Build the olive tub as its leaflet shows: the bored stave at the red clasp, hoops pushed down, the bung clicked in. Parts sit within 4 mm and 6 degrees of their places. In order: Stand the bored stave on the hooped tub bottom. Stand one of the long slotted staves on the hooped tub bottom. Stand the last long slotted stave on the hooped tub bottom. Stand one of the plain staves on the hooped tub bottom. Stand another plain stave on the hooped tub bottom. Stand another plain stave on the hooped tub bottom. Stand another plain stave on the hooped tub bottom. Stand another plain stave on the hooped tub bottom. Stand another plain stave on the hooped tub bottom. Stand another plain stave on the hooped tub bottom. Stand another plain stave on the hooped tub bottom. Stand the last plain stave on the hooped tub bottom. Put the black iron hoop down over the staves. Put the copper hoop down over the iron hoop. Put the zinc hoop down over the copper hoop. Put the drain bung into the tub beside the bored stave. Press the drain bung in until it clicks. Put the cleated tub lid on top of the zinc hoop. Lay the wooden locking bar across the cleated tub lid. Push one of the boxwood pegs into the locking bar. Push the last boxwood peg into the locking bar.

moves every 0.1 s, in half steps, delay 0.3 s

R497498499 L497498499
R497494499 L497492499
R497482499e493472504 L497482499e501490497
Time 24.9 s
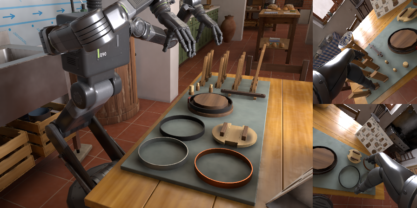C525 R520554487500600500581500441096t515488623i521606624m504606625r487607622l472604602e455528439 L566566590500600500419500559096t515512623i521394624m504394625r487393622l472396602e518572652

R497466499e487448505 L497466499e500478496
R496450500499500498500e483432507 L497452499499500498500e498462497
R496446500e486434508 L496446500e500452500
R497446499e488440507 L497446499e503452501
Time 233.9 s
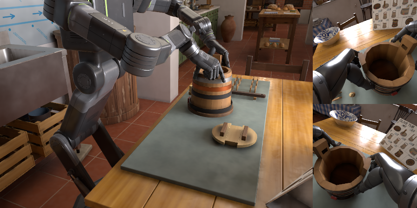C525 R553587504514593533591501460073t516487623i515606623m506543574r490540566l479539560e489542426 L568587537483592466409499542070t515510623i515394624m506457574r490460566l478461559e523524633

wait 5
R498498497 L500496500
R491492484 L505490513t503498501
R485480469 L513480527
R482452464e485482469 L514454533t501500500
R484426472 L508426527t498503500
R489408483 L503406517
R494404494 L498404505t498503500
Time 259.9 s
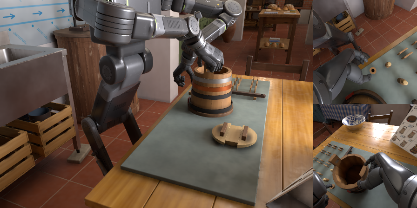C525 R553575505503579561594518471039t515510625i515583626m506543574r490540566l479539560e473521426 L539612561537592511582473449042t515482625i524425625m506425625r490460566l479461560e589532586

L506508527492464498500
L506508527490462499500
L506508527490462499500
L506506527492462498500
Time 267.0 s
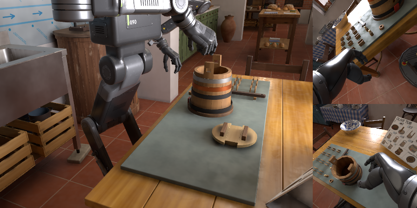C525 R539553484504579561594518471039t515510625i515583626m506543574r490540566l479539560e451508418 L522612619500600500413500549042t515482625i524425625m506425625r490460566l479461560e563522644

R438498413
R436500414
R439500415
R441500418
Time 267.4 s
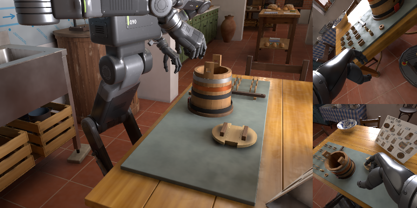C525 R527552466504579561594518471039t515510625i515583626m506543574r490540566l479539560e430509417 L522612619500600500413500549042t515482625i524425625m506425625r490460566l479461560e563521644

R443502422
R454502438
R469500456
R487500477
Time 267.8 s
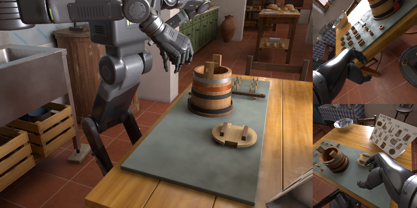C525 R515552451504579561594518471039t515510625i515583626m506543574r490540566l479539560e412511420 L521612619500600500413501549042t515482625i524425625m506425625r490460566l479461560e563521644

R497500490
hold
hold
hold
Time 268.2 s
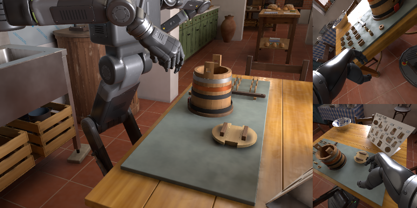C525 R508552442504579561594518471039t515510625i515583626m506543574r490540566l479539560e405512423 L521612619500600500413500549042t515482625i524425625m506425625r490460566l479461560e563521644

hold
R503500496
R504502495e503494496
Re503494498
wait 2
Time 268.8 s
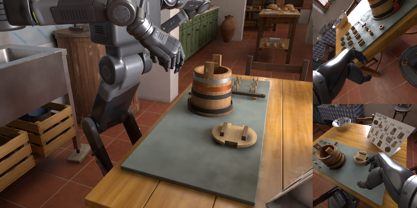C525 R508552441504579561594518471039t515510625i515583626m506543574r490540566l479539560e405512423 L521612619500600500413501549042t515482625i524425625m506425625r490460566l479461560e563521644

hold
B499500500
B493500500
B483500500
R498498501 B472500500
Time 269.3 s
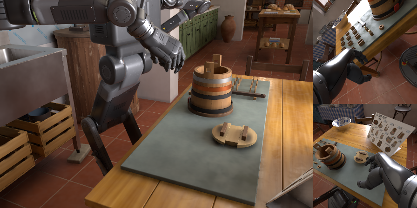C525 R508553441504579561594518471039t515510625i515583626m506543574r490540566l479539560e405512422 L521612619500600500413500549042t515482625i524425625m506425625r490460566l479461560e563521644

B462500500
R492494507 B454500500
B448500500
B444500500
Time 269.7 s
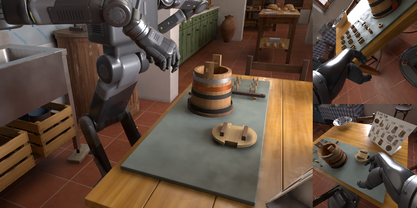C525 R503553446503579561594518471039t515510625i515583626m506543574r490540566l479539560e401511426 L516612624500600500413500549042t515482625i524425625m506425625r490460566l479461560e558521648

B442500500
B441500500
B442500500
B445500500
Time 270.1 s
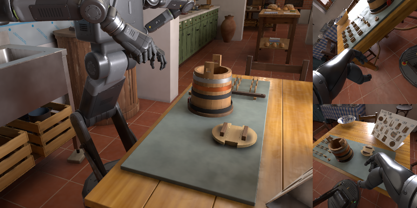C525 R488552459504579561594518471039t515510625i515583626m506543574r490540566l479539560e385511440 L501612637500600500413500549042t515482625i524425625m506425625r490460566l479461560e542521662

B450500500
B457500500
B466500500
B475500500
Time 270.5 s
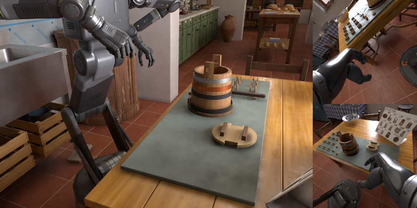C525 R468552477504579561594518471039t515510625i515583626m506543574r490540566l479539560e367511456 L481612655500600500413501549042t515482625i524425625m506425625r490460566l479461560e524521678

B485500500
hold
hold
hold
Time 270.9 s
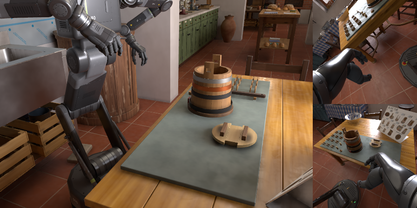C525 R458552486504579561594518471039t515510625i515583626m506543574r490540566l479539560e357512466 L471612664501600500413501549042t515482625i524425625m506425625r490460566l479461560e513521688

hold
hold
L500504491500508500500
L503508476502516499500
